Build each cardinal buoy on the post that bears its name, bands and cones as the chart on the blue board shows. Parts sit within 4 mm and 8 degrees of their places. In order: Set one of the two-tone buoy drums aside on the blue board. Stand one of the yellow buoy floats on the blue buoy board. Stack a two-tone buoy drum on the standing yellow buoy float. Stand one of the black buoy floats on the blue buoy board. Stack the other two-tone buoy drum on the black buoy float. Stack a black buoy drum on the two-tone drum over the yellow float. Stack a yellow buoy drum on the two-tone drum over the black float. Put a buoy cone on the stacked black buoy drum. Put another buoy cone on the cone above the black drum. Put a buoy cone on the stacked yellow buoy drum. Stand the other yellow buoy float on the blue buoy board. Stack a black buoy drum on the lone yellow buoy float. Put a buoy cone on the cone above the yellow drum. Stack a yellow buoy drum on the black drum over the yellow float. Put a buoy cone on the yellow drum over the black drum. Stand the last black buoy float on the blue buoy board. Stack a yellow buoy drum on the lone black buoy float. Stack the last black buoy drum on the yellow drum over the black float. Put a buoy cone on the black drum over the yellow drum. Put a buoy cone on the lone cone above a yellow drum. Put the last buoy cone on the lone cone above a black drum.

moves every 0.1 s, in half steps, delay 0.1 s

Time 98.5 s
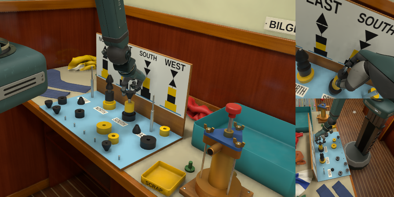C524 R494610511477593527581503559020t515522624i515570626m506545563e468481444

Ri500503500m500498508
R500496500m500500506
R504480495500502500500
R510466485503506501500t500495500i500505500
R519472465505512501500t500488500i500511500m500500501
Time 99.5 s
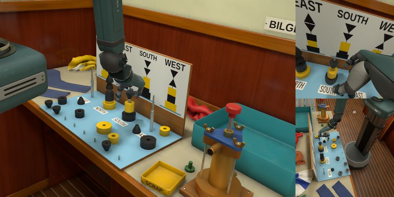C524 R492611496477589539588502547042t515507624i515586626m506543574e470478441

R427564449518504506500
R431560455515502505500
R444548466509500504500
R459532475507498503500
R477516486
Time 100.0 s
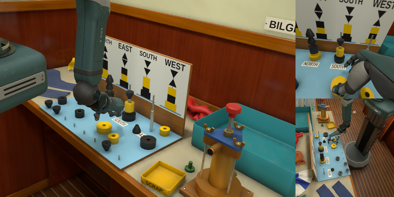C524 R475625485474582551589500545043t515507624i515586626m506543574e468495448

R492506495
hold
hold
R501516502
R501532502
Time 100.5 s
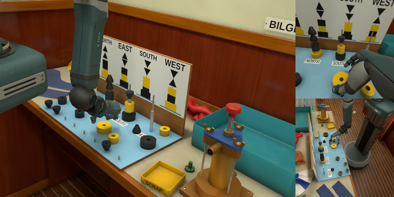C524 R474627484474582551589500546043t515507624i515586626m506543574e467498449

R500536500498500501500
R500530500t500505500i500496500
R500520500
R502510499t500505500i500496500
Rt500504500i500495500
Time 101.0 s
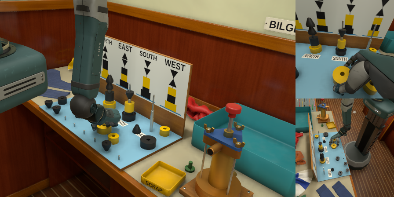C524 R473634484473582551589501546037t515511624i515582626m506543574e467505450

Rt500504500
Rt500498500i500495500
Rt500502500i501497500
Rt500508499i501492499m500500498
Rt501515499i502489499m500500497
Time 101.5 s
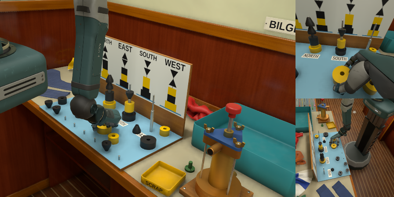C524 R474635484473582551589501546035t515511624i515579626m506543574e467505450

R498496501m500500497
R497480507502498499500t501516498i501486498m500500497
R493460519502496499500m500500497
R479448543500490500500t501514498m500500497
R467444569500486500500m500500497
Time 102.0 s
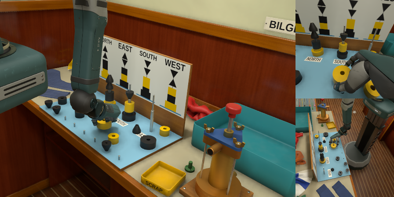C524 R472629487473582551588500547032t515514624i515579626m506544569e466502450

R460444585500484500500
R458446589500484500500m500500497
R456446590500484500500
R455448592500486500500m500500497
R454448591500486500500
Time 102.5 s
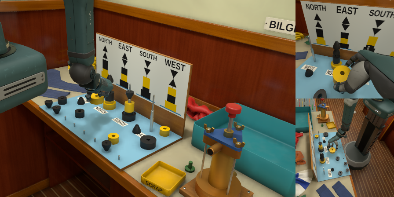C524 R462615509466582546580500559032t515514624i515579626m506544565e455488452

R454448591500488500500
R457446591500488500500m500501499
R457448591500488500500
R460448592502490499500
R464452592501492502500
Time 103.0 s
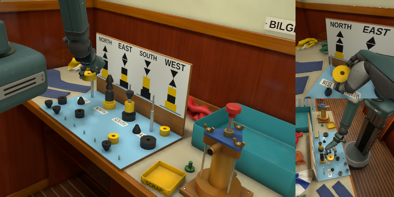C524 R450601534461582542573500568033t515514624i515579626m506544563e445481452

R482460593
R500472589500498500500
R518488569502500499500
R527500544502502499500
R521504520
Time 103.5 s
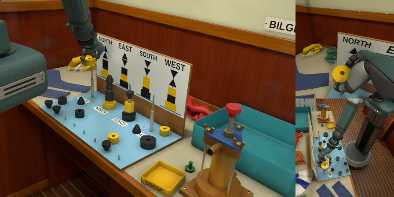C524 R449594555460582541571500570033t515514624i515579626m506545563e442485454

hold
hold
hold
R497510499
R496522500501500502500
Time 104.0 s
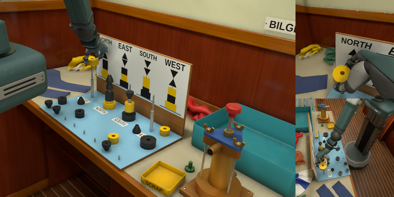C524 R450595557461582541572499570033t515514624i515579626m506545563e443488455

R497538499
R500550500
R502562499
R500564500
R500556500
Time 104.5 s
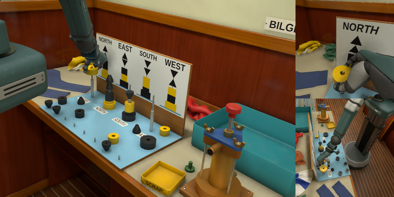C524 R450607557460582542572500569033t515514624i515579626m506545563e443497456

R502546499
R502552499
R501570497
R500580500
R500578500
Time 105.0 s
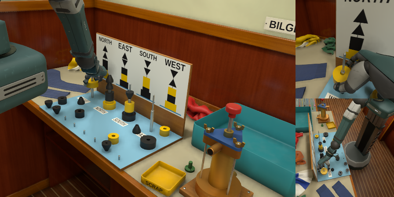C524 R450623557460582541572500569033t515514624i515578625m506545563e444512457

R500560500
R500540500t500511499i501489499
R500522500t500504500i500496500
R500510500t500499500i500501500
R500504500t500497500i500503500
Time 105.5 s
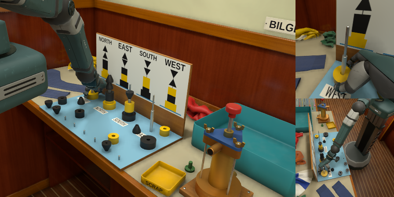C524 R450635557460582542572500569034t515513624i514579626m506545563e443527456

Rt500495500i500504500
Rt501493500i501507500m500499505
Rt501496500i501505500m500498507
Rm500498508
R502494499m500500506
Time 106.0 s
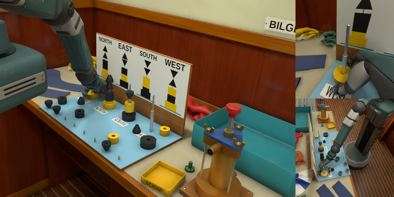C524 R450635557460582542572500569043t515507624i515587626m506543568e443528456

R500476500m500501504
R500452500t500506500i500495500m500501503
R500426500i500490500
R503408498i500496500
R514410485498502501500t500504500i500496500
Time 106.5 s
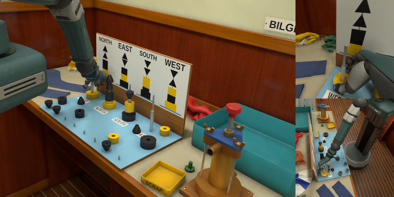C524 R450623557460582542572499569035t515512624i515580626m506543574e443517457

R522426470498504501500t500503500i500498500
R512460462t500503500
R492494460t500503500i500496499
R460522461500496500500t500502500i500499500
R432536464500490500500t500504500i500495500m500500499
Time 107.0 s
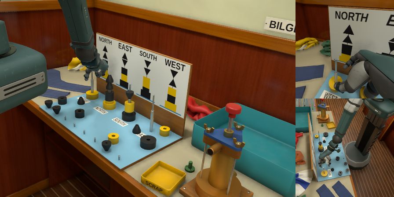C524 R451612548461582542573500568029t515516624i515576625m506543574e445498456

R415544467498486501500t499500500i500501500m500500501
R411544472498486501500t500499500m500500501
R413542473500486500500m500500501
R420538476500486500500
R435530481500488500500
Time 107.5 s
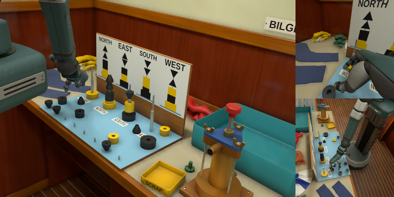C524 R430623540456582537565500576029t515516624i515577625m506543575e436502458

R452520487500492500500
R475510494
hold
hold
hold
R499516498
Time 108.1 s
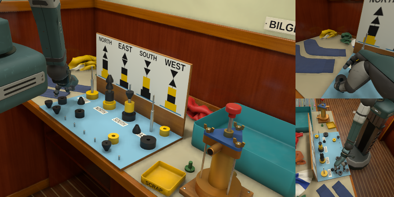C524 R422627538454582535561500579029t515516624i515577625m506543575e431505458

R499532498
R499536498
R500530500t500505500i500496500
R500520500
R500510500t500505500i500496500
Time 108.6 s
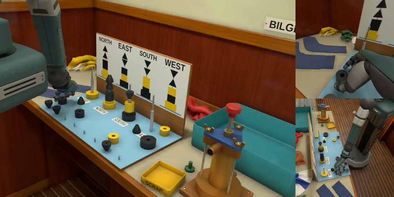C524 R421633537454582535561500580028t515517624i515577625m506543575e430512458

Rt500504500i500496500
Rt500504500i500496500
R502500499t500504500i500496500
Rt500501500i500499500m500500499
Rt500505499i500495499m500500498
Rt500507498i501492498m500500497
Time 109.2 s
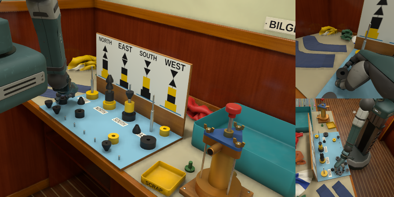C524 R421635537454582535561500579020t516522624i515572625m506543574e430513458

R500496500t500508498m500500497
R504474502t500509498i501491498m500500497
R511448507m500500497
R527424514501504497500m500500497
R541412522499506498500t501509499i501491499m500500497
R549406527500508500500m500500497
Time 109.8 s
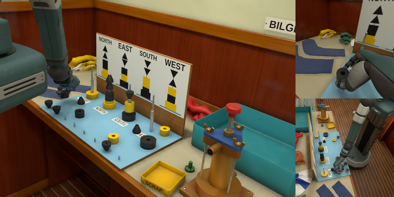C524 R424625539455582535562500579019t515523624i515570625m506543569e432504458

R552406527500508500500t501510498i501490498m500500497
R554408531500508500500m500500497
R558414535500510500500m500500497
R563430542500510500500t501511498m500501498
R566448547500510500500
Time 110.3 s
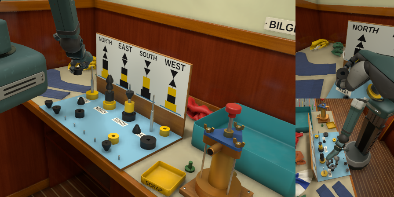C524 R438601547458582539568500574019t515523624i515570625m506544564e438486455

R555474544500508500500i501490498m500501499
R541494533i501489498
R522502517500502500500
hold
R503498501
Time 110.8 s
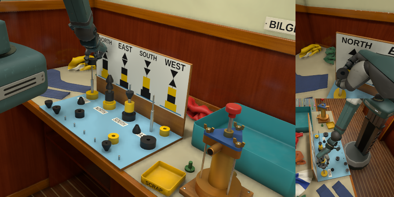C524 R450594556460582541572500570019t515523624i515570625m506545563e443487454

hold
R500502500
R498512501
R497524502
R497542502
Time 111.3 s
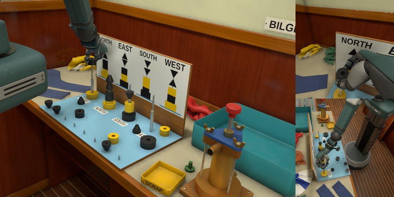C524 R450595557460582541572500569019t515523624i515570625m506545563e443488455

R498558501
R500566500
R502566499
R502556499
R502548499
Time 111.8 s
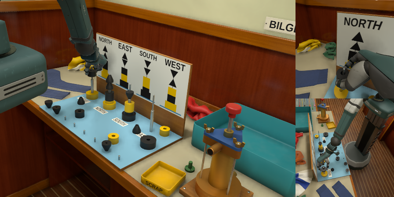C524 R450610557460582541572500570019t515523624i515570625m506545563e443501457

R502558499
R502570499
R500564500
R500544500t501509498i501492498
R500524500t500503500i500497500
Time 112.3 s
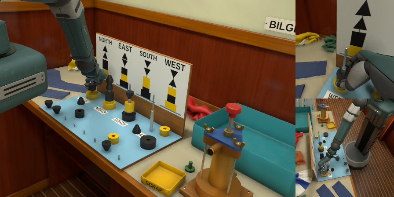C524 R450626557460582541572500570019t515523624i515570625m506545563e443517457

Rt500499500i500501500
R501504502t500497500i500503500
Rt500495500i500505500
Rt500493500i500506500m500499505
Rt500496500m500498507
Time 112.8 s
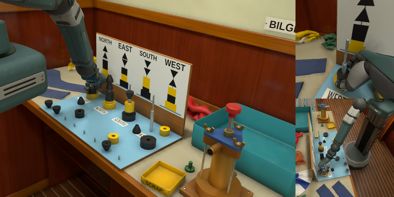C524 R450629557460582541572500570024t515520624i515573625m506545563e443521457

Rm500499509
R502496499m500500506
R502476499m500501504
R502456496t501501500i501499500m500500503
R514446485499502498500t501505500i501495500m500500501
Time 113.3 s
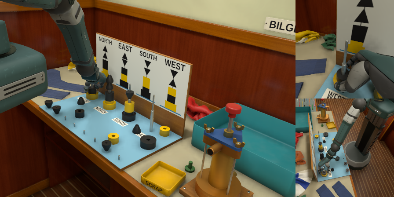C524 R450627557460582541572500570029t515516624i515578625m506543573e443519457

R524452469t500503500i500497500m500500501
R512470458495500496500t500504500i500496500m500500499
R488490449494494494500t499500500i499500500m500500501
R453506446493486492500t500499500
R427512449489478490500t500499500i500501500m500500501
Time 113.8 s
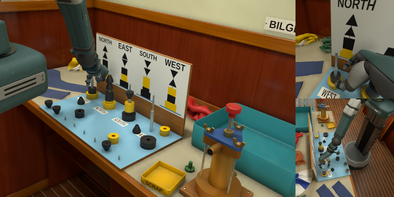C524 R452618548462584539571500570023t515520624i515574626m506543574e445503457

R412516451488474488500
R407516454490472487500
R405518455490470487500
R406516456493470488500
R409516457494472490500
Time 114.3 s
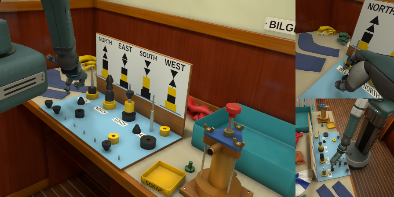C524 R431622534464591523553499585025t515519624i515575626m506543575e435497457

R416514462495474491500
R435512469496480493500
R453508477498486497500
R473504486
hold
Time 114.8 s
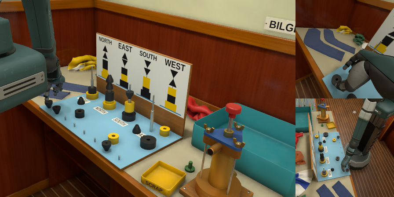C524 R412626525468594512535499594025t515519624i515575626m506543575e425496457

hold
hold
R498512501
R498524501497500499500
R500526500
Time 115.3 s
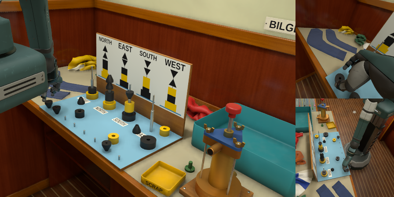C524 R411627524468594512534500594025t515519624i515575626m506543575e424497457

R500520500500500500500t500505500i500494500
R500514500
R500508500t500505500i500494500
R502504499t500504500i500494500
Rt500504500i500494500
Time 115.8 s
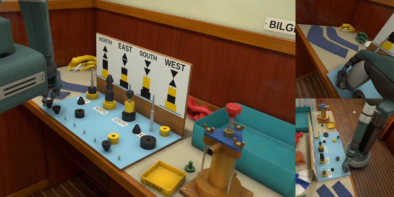C524 R411632524468594511534500594018t515524624i515569626m506543575e424501458

Rt500499500i500494500
Rt500502499i500496499m500500499
Rt501507499i501493498m500500498
Rt501512498i501491497m500500497
R500496500m500500497
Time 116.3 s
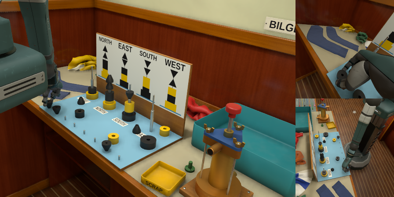C524 R411632524468594511534500594015t515524624i515565626m506543574e424501458

R500476500t500512497i501489497m500500497
R506454499m500500497
R530440491500506500500i502489497m500500497
R557440482500510500500m500500497
R580444477500514500500
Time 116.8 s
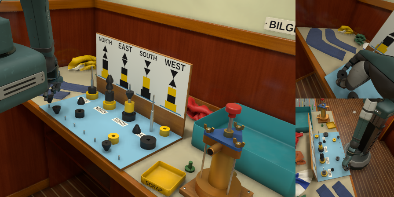C524 R413624524468594512535500594014t515526624i515565625m507544569e425494457

R591452473500518500500t501511498m500500497
R596456473500520500500
R597458471500520500500m500500497
R600458472499520498500
R602458471499520498500
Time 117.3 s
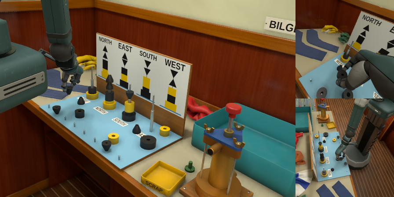C524 R436611517470594517550500587014t515526624i515565625m507544565e438479452

R602458471500520500500m500501498
R599458470500520500500
R599458470498520501500
R602460471498520501500
R604460475500520500500
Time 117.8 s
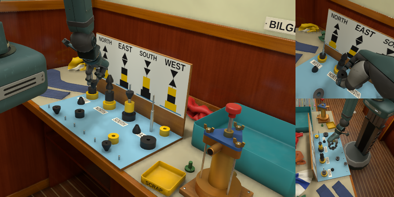C524 R462599510474594522565500576014t515526624i515565625m507545563e451468445

R602464480500520500500
R600472495500518500500
R595482510500516500500
R573494521500510500500
R549504524500506500500
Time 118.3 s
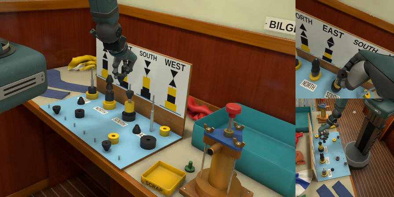C524 R488591507478594526577500563014t515526624i515565625m507545563e462464438

R525504515
hold
hold
hold
R500508500
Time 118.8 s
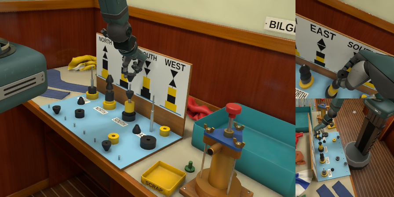C524 R494592511479594527579500561014t515526624i515565625m507545563e465466438

R498514501501498497500
R498518501
R501518502
R500524500
R500532500
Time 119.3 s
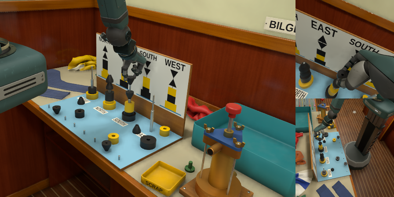C524 R494595511480594527579499562014t515526624i515565625m507545563e465469439

R500532500
R500528500t502509498i501492498
R500518500t500503499i500497499
R499510498t500499500i500501500
Rt499497500i500503500
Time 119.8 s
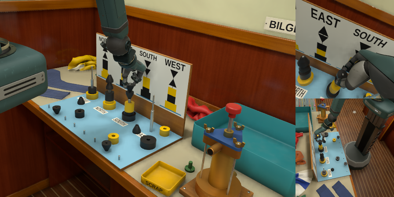C524 R494602511479594527579499562015t515525624i515566626m507545563e467475442

R500502500t500495500i501505500
Rt500493500i500509500m500499505
Rt500496500i500507500m500498507
Ri499504500m500499509
R500496500
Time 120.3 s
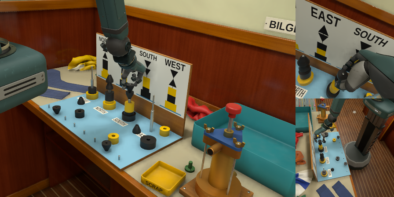C524 R494603511479594527579499562025t515519624i515574626m507543567e467475442

R502476499i500499500m499501504
R504454495501502502500m499501503
R518446472502510503500
R534450452506518506500m500500501
R548466436509526506500
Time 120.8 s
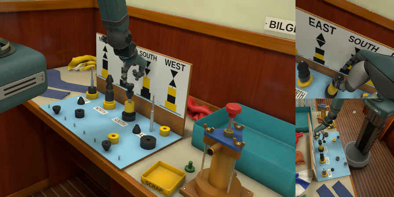C524 R496595509479594528580500559025t515519624i515575626m506544574e466469439

R555480432511530507500
R559492436514532508500
R564500443516532507500
R571512448516532507500
R576522452515532505500
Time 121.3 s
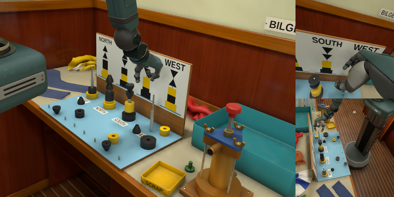C524 R510590493483588544593500536025t515519624i515574626m506543574e474463430

R574546460514528503500
R566568467511522503500
R547588476505514501500
R527600486502508499500
R512602493
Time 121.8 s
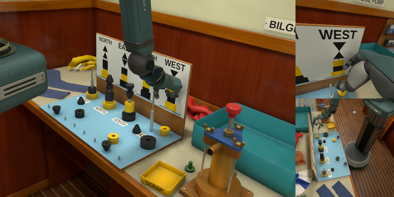C524 R527603484491582556599501514025t515519624i515574626m506543574e486477430

R504596495t501498500i500503500
R502576496
R501554497t500498500
R502526499
hold
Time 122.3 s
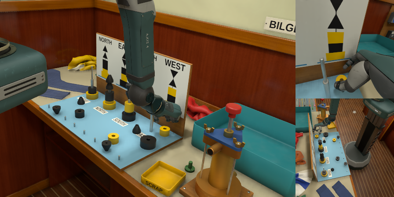C524 R529626484492582557599501513028t515517624i515577626m506543574e490498433

R501500497500500500500
R499500498
R500504500
R500516500
R500530500502500499500
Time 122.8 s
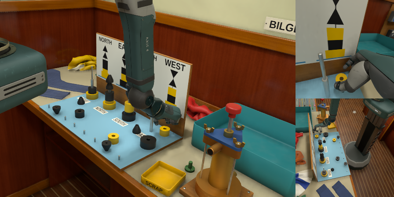C524 R529627483492582557599500513029t515517624i515577626m506543574e491500433

R500534500
R500530500t500506500i500495500
R500520500
R500510500i500494500
Rt500505500i500494500
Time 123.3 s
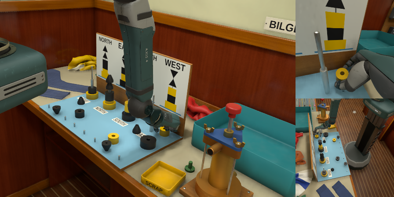C524 R529634484492582557599500513023t515521624i515574626m506543574e491507433

Rt500501500i500497500
Rt500504499i500496499
Rt501508498i501492498m500500497
Rt501512497i501488497
Rm500500497
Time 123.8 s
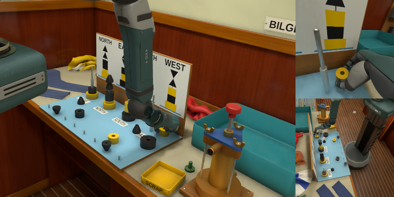C524 R529635484492582557599500513020t515523624i515571625m506543573e491508433

R500496500t500512498m500500497
R500476500m500500497
R500448500m500500497
R500420500
R500400500m500500497
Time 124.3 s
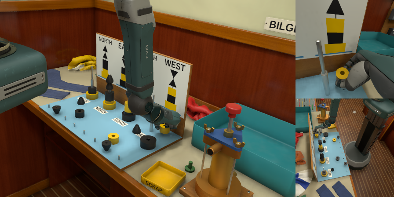C524 R529629484493582557599500513019t515523624i515571625m506544568e491502433

R500392500
R497392499
R492394495m500501497
R484402489
R470426481498498501500
